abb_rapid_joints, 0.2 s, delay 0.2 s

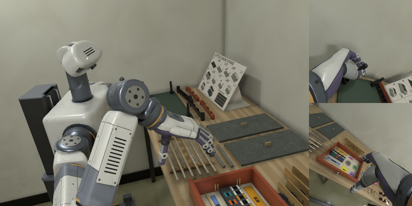R joints 80 72 -25 119 -85 104 -151, 411 -324 1184, 5 3 -100, 95 29 6, 96, tips 15 -12 123, 21 106 124, 4 106 125, -13 107 122, -28 104 102. L joints 94 135 -125 85 116 29 62, 141 871 923, 90 41 -14, 41 -91 -3, 10, tips 15 -35 124, 24 -61 125, 6 -60 125, -10 -42 56, -22 -42 51. Torso joints 628. Base. Camera 411 -841 1572, -10 90 -42, 99 6 -11
T_ROB_R: MoveAbsJ [80.1,71.7,-25.3,118.9,-84.9,103.9,-151.5], vmax, fine, tool0;
T_ROB_R: g_MoveTo 96.0;
T_ROB_R: Set_thumb [15.0,-12.0,123.1];
T_ROB_R: Set_index [21.1,105.6,124.2];
T_ROB_R: Set_middle [4.0,106.3,125.3];
T_ROB_R: Set_ring [-12.5,106.7,121.6];
T_ROB_R: Set_little [-28.1,104.4,102.2];
T_ROB_L: MoveAbsJ [94.0,134.9,-124.6,84.8,115.7,29.1,62.1], vmax, fine, tool0;
T_ROB_L: g_MoveTo 10.4;
T_ROB_L: Set_thumb [14.9,-34.9,124.2];
T_ROB_L: Set_index [23.6,-60.6,125.5];
T_ROB_L: Set_middle [6.2,-60.0,124.9];
T_ROB_L: Set_ring [-10.0,-42.1,56.2];
T_ROB_L: Set_little [-22.0,-42.1,50.9];
Set_torso [628.4];
Set_base [0.0,0.0,0.0];

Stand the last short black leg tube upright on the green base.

T_ROB_L: MoveAbsJ [96.2,135.5,-125.6,84.6,115.2,30.1,64.1], vmax, fine, tool0;
T_ROB_L: g_MoveTo 0.0;
T_ROB_L: Set_thumb [16.2,-51.1,118.3];
T_ROB_L: Set_index [21.9,-51.7,122.6];
T_ROB_L: Set_middle [5.7,-51.6,121.2];
T_ROB_L: Set_ring [-10.5,-41.6,56.8];
T_ROB_L: Set_little [-21.6,-42.1,50.8];
Set_base [-0.1,0.2,0.0];
